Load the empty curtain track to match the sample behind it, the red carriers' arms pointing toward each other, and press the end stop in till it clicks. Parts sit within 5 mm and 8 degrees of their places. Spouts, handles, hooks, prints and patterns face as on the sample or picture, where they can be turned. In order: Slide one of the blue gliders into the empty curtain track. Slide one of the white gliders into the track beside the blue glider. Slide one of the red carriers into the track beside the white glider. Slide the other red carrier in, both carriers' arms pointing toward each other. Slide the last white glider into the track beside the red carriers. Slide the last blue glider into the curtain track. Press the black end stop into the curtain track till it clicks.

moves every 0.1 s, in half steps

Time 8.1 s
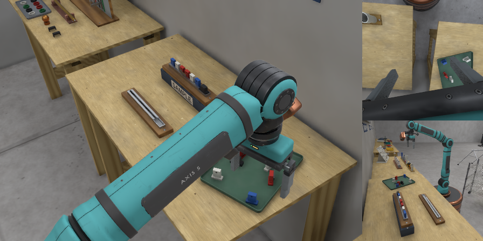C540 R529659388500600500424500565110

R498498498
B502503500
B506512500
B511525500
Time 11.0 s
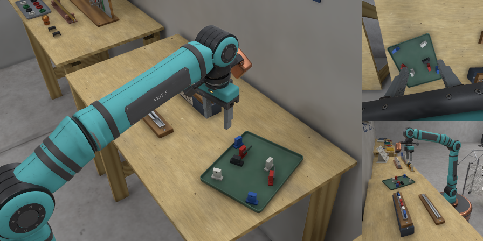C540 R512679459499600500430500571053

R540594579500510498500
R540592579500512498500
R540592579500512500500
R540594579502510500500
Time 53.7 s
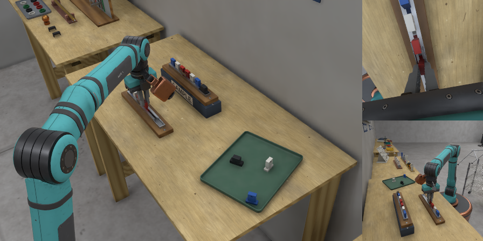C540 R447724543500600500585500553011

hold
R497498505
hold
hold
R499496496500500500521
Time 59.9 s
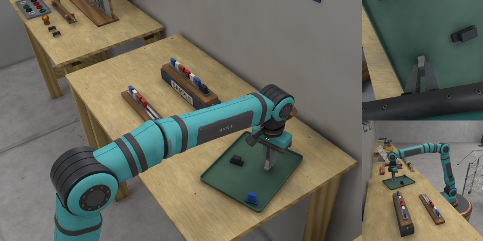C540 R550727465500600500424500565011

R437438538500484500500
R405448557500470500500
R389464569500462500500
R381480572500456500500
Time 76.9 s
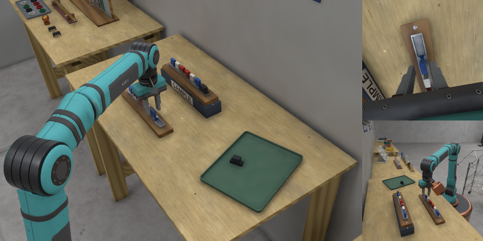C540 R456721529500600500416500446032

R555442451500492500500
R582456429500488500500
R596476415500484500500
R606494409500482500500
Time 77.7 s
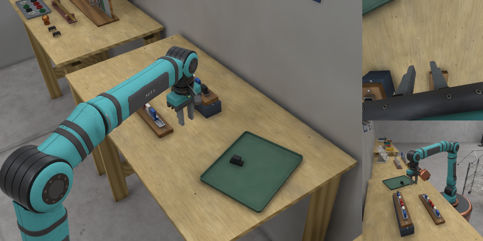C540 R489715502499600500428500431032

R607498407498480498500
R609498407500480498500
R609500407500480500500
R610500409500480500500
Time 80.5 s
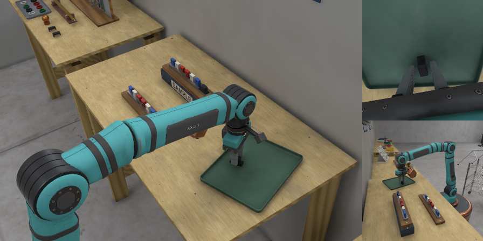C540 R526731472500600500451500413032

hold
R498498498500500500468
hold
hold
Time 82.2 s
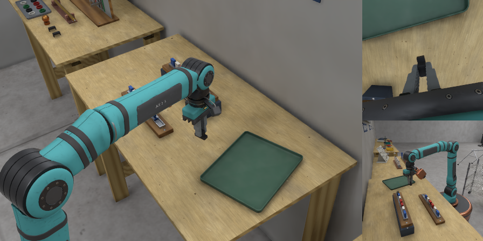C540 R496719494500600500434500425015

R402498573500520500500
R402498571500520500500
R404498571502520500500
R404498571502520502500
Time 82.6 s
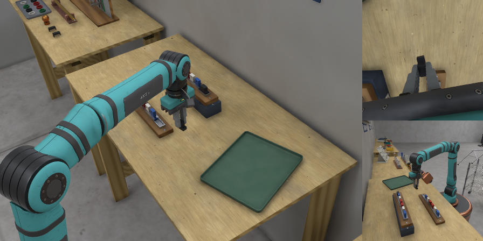C540 R479719507501600499425500433015

R407500569502520502500
R413504564502520502500
R429510553502518500500
R449514536500514500500
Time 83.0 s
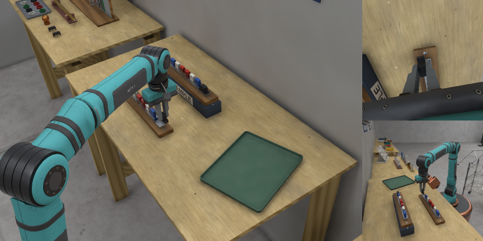C540 R464720519500600500418500443015

R473514520500510502500
hold
R498500500
hold
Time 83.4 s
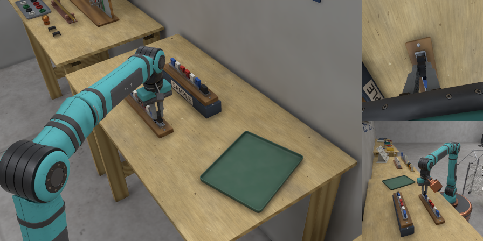C540 R460722522500600500415500447015

hold
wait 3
R501496496
hold
hold
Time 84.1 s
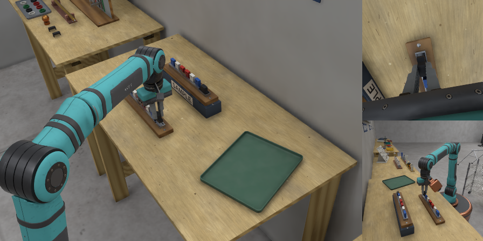C540 R460722521500600500415500447015

R501498496
hold
hold
R500502498
R500508498
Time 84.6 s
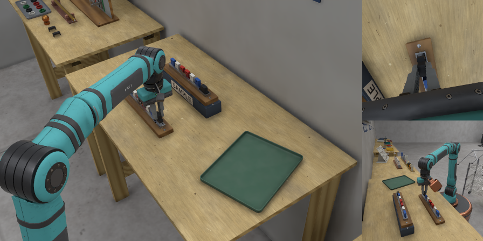C540 R461722521500600500415500447015

R500512498
R499514496
R499514496
R499514496
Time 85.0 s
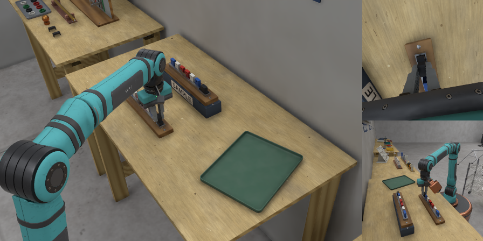C540 R461725521500600500415500447015

R500516498
R500516498
R502518498
R502522498500500500500
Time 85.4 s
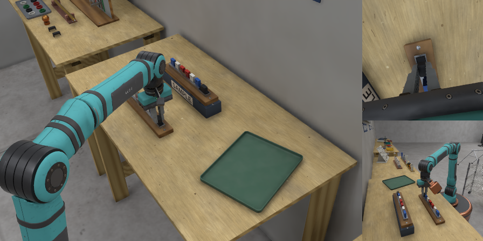C540 R461726521500600500415500447015

R502524498
R500526498
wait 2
R499510496
R501498496
R501494496
hold
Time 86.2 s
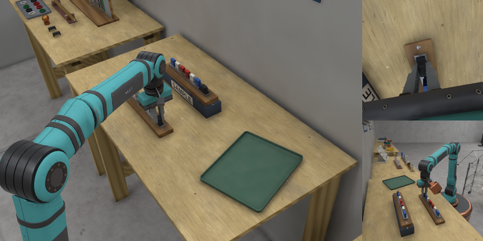C540 R461727521500600500416500446015

hold
R499494496500500500519
hold
hold
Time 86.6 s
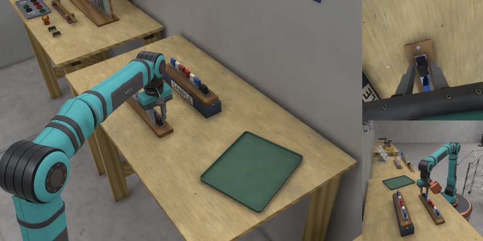C540 R461726521500600500416500447034

hold
R502494498500500500516
R500480498
R499460496500500500516
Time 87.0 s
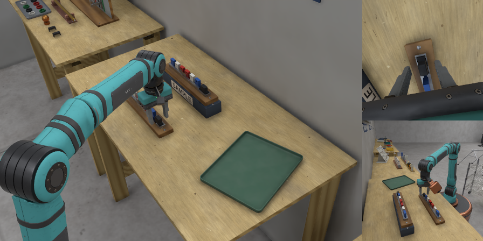C540 R461725521500600500416500446060

R497440494
R495428491500500500514
R490422485
R485424480
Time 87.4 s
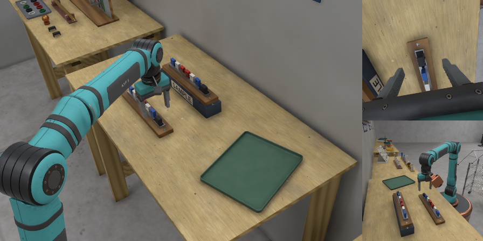C540 R459713520500600500416500446080

R478426473
R473434468
R475448467
R480464473
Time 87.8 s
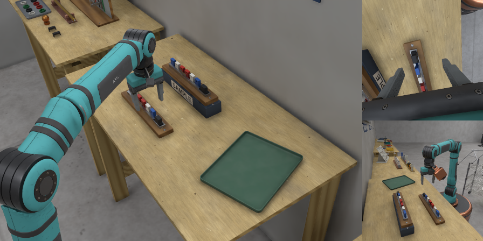C540 R455703515500600500416500447080

R487482482
R493490491
hold
hold
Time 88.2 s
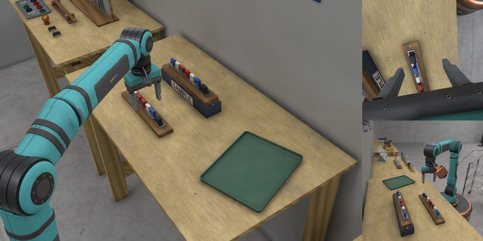C540 R454701514500600500416500446080

hold
hold
hold
hold
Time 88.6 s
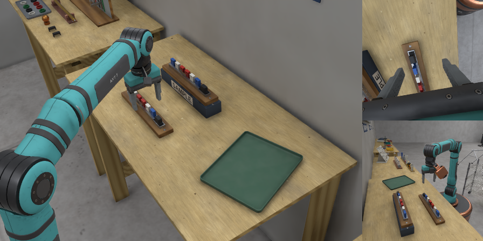C540 R454701514500600500416500446080

hold
hold
hold
hold
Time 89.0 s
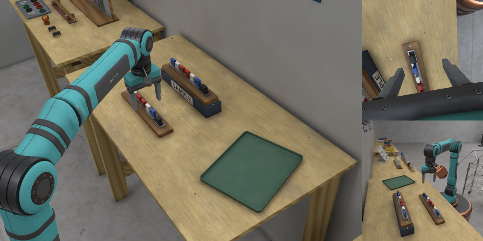C540 R454701514500600500416500446080

done
